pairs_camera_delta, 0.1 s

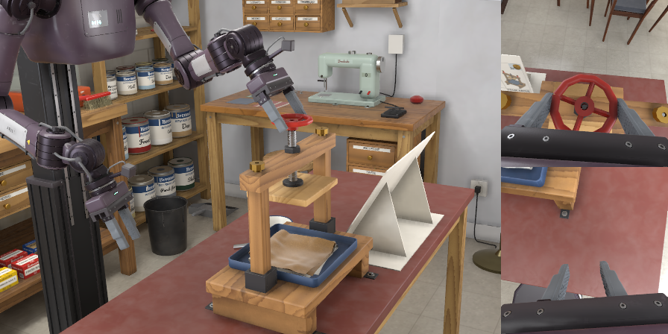R -274 161 1426, 41 90 17, -29 30 -91, 46. L 94 -103 1414, 52 86 -3, -51 28 -81, 92. Base. Camera 1476, -4 -95 -30

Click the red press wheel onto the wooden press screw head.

R: position x=+0 y=+0 z=+0 | L: position x=+0 y=+3 z=+1 rotation rx=+0.0 ry=+0.0 rz=-0.1 grip=-10 | base forward=+0 left=+0 turn_left=+0.0
